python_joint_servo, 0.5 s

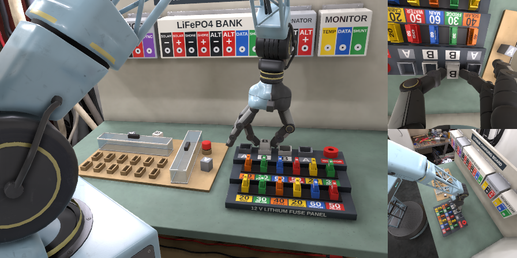R joints 9 43 21 100 -17 41 -101, 728 91 91, -3 5 -100, -51 86 6, 27, tips 0 -26 174, 30 99 175, 0 25 177, -30 95 176. Torso joints 495. Camera -12 -388 527, 63 66 -41, 70 -71 -6
arm.servo_j([0.150, 0.753, 0.361, 1.752, -0.296, 0.718, -1.757])
arm.gripper.move(0.027)
arm.move_thumb(0.000, -0.026, 0.174)
arm.move_index(0.030, 0.099, 0.175)
arm.move_middle(0.000, 0.025, 0.177)
arm.move_ring(-0.030, 0.095, 0.176)
torso.move(0.495)

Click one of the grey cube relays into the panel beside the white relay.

arm.servo_j([0.158, 0.710, 0.389, 1.770, -0.297, 0.749, -1.790])
arm.gripper.move(0.026)
arm.move_thumb(0.000, -0.025, 0.174)
arm.move_middle(0.000, 0.024, 0.177)
arm.move_ring(-0.030, 0.095, 0.177)
